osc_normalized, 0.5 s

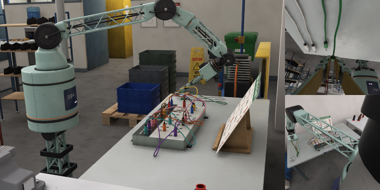R 675 455 81, -78 2 -62, -3 -100 1, 13. Base. Camera 1190 -1620 633, -35 90 -26, 94 35 -4

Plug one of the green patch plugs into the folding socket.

[-0.042, -0.054, 0.461, 0.021, -0.385, -0.003, 1.00, 0.000, 0.000, 0.000]
